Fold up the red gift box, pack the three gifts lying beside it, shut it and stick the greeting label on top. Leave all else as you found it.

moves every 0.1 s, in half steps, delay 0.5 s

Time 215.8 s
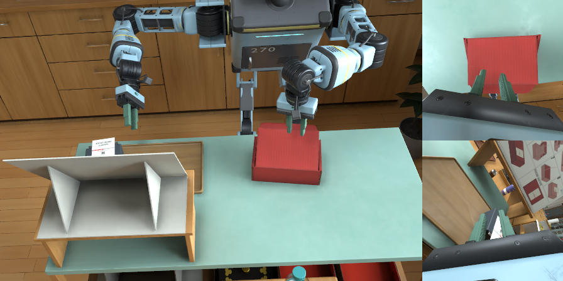C546 R416761524509532406470410467028e404733653 L553754501504600496405505531030e610713550

R441538492483494515500 L503496488502482504500
R458530486491496509500
R474522488
hold
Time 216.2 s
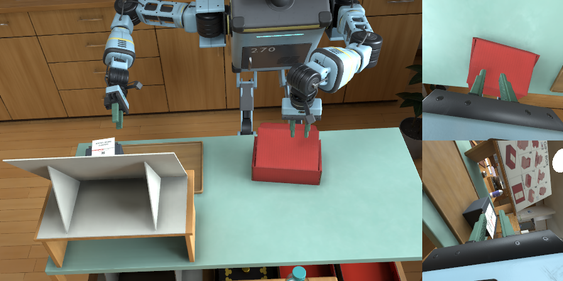C546 R402766531512510401491401489028e404728653 L554752496502600499400502506030e606713550

R496502497
L502500499
hold
R514490502503502496500
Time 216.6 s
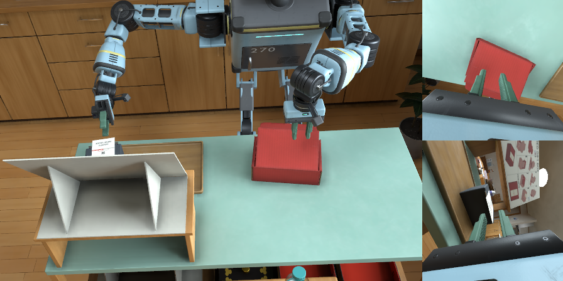C546 R391773530516500401501400500028e402730644 L555751494500600500400500496030e605713550

R545466507507504492500
R567450506514506487500
R565456496519508480500
R557470484524510476500
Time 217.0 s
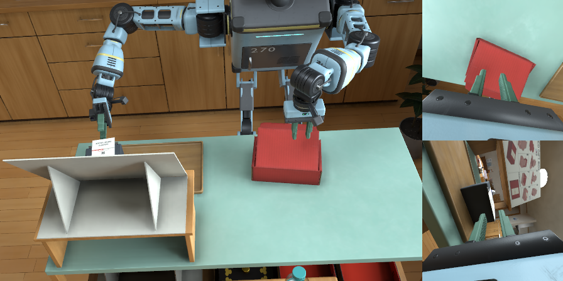C546 R390774529516500401501400500028e402730643 L555751494500600500400500496030e605713550

R553478482526510475500
R542484485522506481500
R530490488516504486500
R523496487512504488500
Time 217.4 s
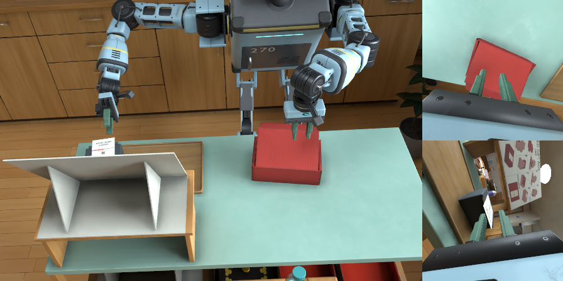C546 R400767530513506401493401493028e404729652 L555751494500600500400500496030e605713550

R522494485511504490500
R520494486511504490500e500532482
R520492486510504489500
R520492486510506489500
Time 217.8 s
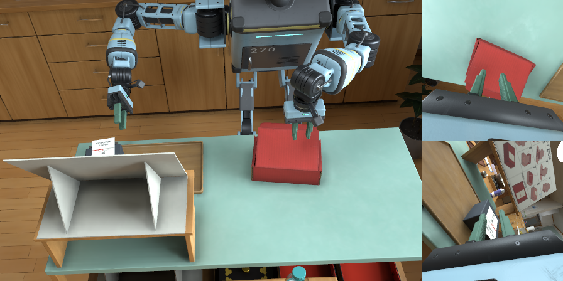C546 R410762526509521403476406477028e405738655 L555751494500600500400500496030e605713550

R522494485511506490500 L498500501500500500540
R539488471519508480500e483468450 L493498510498514496540
R566482452533512467472e476436410 L485496520494534492540
R584480439542516458500 L481496526489544492540
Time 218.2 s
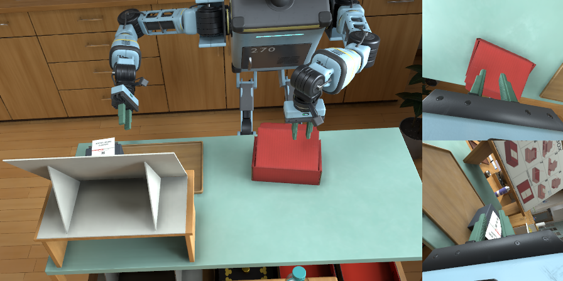C546 R415761523508528404468410471028e405745652 L555752494500600500400500496030e605713550

R588480437545518455500 L480498529489548492500
R590482438546518456500 L480500529491548491500e512490503
R590488442544518457500 L479500530491548491500
R594494447544518457500 L479500530491548491500
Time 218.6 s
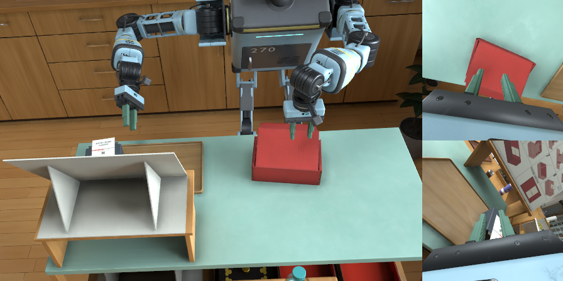C546 R422759518508540408455420461028e402739640 L554751496502600499400502503055e605712550

R597502452544516457500 L479502530491548491500
R601510457544516457500 L479504530491548491500
R599518462543516455500e551468406 L480506529492548493500
R599526467545516455500 L480508529490548493500
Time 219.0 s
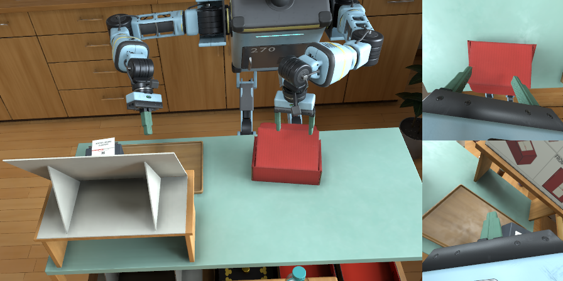C546 R441755504514565425428455447000e403724612 L549751502507599489408510538088e608710551

R598528469544516457500 L480510529489546492500e510492502
R598534474544516457500 L480512527491546491500
R599536476543518455500 L480516527491548491500
R598538478543518455500 L481520525491548491500
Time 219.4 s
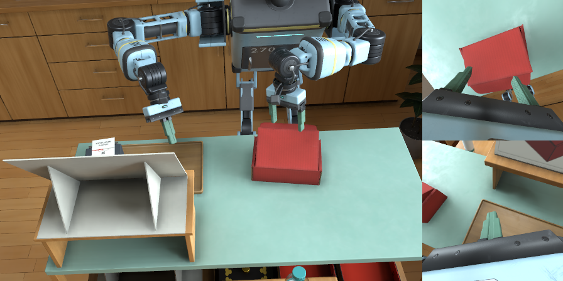C546 R459756495527579444415493449000e409717594 L545751508508598481425519564088e609710551

R598536478543516455500 L484522523491548491500
R597538481544516457500e560548445 L485526520491548491500
R598540483544516457500 L486530518489546492500
R599540485530512470500 L489532514493538494500e508508498
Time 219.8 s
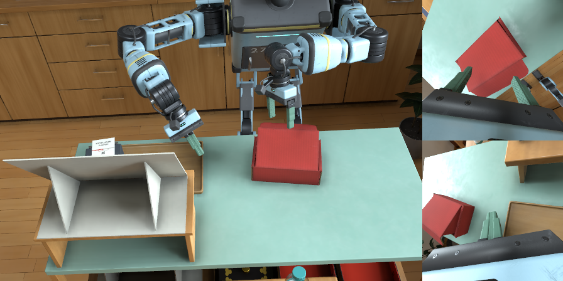C546 R483763488551581470415541468000e424717572 L540754515505595470458529586088e611709551

R596540488512506488500 L491532509496528495500
R591536491 L494530505496516497500
R578534492 L496530502
R561526494 L497524499
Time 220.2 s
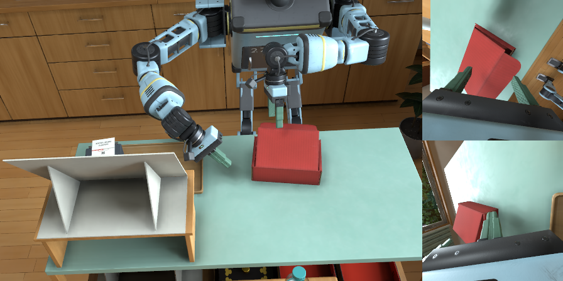C546 R504771483572568487431573498000e438728560 L537759519499593462493538592088e613712550

R545520497 L499516498
R525512506 L500506496
R510504517 L499498489
R501500517 L497496484
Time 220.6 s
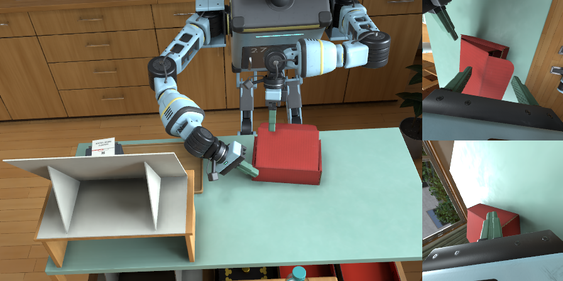C546 R524780481578562491439579508000e450734553 L535766521495591459511541591088e614714550

L496500482
L497502479
L497502475
R500500500 L496504473
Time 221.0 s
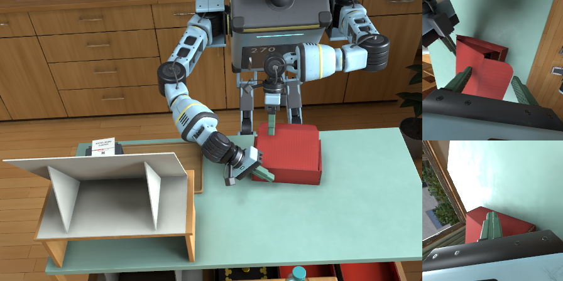C546 R533783480578562491439579508000e453736552 L535769521495591459511541591088e614716549

L496504473502502499500
L497506470504500500500
L496510469506500499500
L498514468506500499500
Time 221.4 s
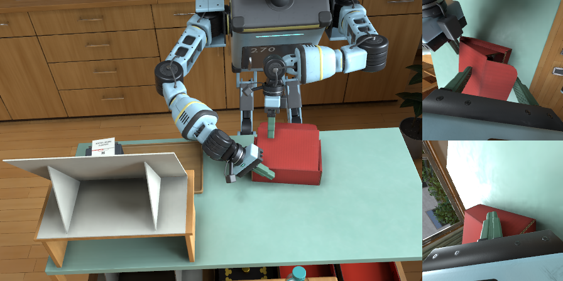C546 R533783483578562490439579508000e451736553 L534768516495591460511541591088e612716549

L498514472508500498500
L499514478510500498500
L498514481513500499500
L499510487
